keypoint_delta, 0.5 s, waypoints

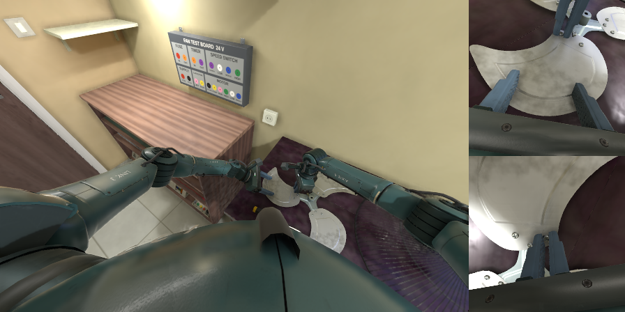R 278 625 356, -1 100 0, 8 0 100, 8. L 162 627 376, 83 55 -5, -6 0 -100, 72. Base. Head 11 49. Camera 1395, 0 75 66, 100 0 0

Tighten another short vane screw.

R501503501478500521518500479 L499515497493508495494508504 B500500500 E500499
